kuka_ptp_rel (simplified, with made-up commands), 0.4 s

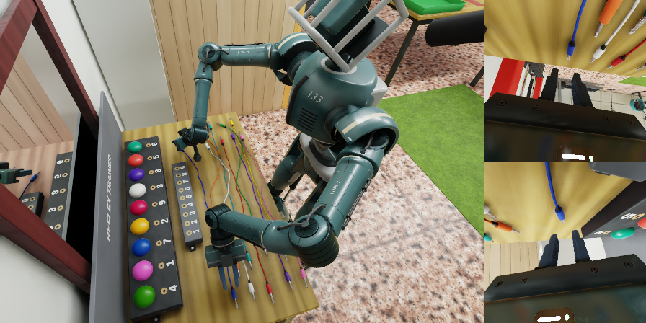R joints 87 27 -124 92 -127 88 -38, 512 -265 64, 33 -62 -71, 89 46 0, 24. L joints 89 42 -122 96 -118 93 -33, 455 365 77, 2 66 -75, -100 7 4, 25. Torso joints 437. Base. Camera 511 611 930, -20 -61 -76, -96 29 2

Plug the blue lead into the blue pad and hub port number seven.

R: PTP_REL {A1 -0.38, A2 -0.19, A3 -0.09, A4 -0.43, A5 -0.18, A6 -0.24, A7 0.09}
L: PTP_REL {A1 -2.50, A2 -2.52, A3 -0.57, A4 -2.66, A5 -1.42, A6 0.58, A7 3.99}
